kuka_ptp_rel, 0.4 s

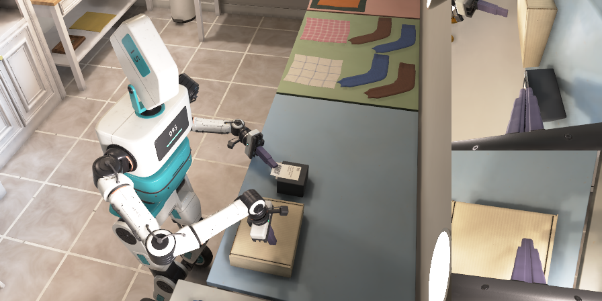R joints 76 29 -79 88 -105 79 47, 543 -77 123, 17 21 -96, 20 -96 -17, 0. L joints -33 11 28 112 -73 50 7, 397 297 81, 87 -48 -14, -17 -3 -98, 0. Torso joints 378. Base. Camera 890 -931 1452, -36 62 -69, 89 44 -7

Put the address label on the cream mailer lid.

R: PTP_REL {A1 -0.01, A2 -0.03, A3 -0.01, A4 -0.05, A5 -0.01, A6 -0.02, A7 -0.02}
L: PTP_REL {A1 -0.91, A2 1.23, A3 0.07, A4 2.40, A5 -1.06, A6 -1.24, A7 3.72}
L: GRIP(0.0)
